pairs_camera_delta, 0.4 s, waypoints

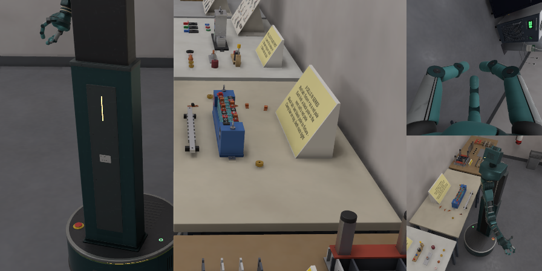R -719 -446 2410, -67 61 43, -33 -76 56, 23, tips 0 -20 153, 17 10 152, -17 10 152. Base. Camera 856, 3 -90 -44

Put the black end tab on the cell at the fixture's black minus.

position x=+1 y=+0 z=+1 grip=-1 thumb thumb_x=+0 thumb_y=+0 thumb_z=+0 index index_x=+0 index_y=+0 index_z=+0 middle middle_x=+0 middle_y=+0 middle_z=+0 | base forward=+0 left=+0 turn_left=-13.8
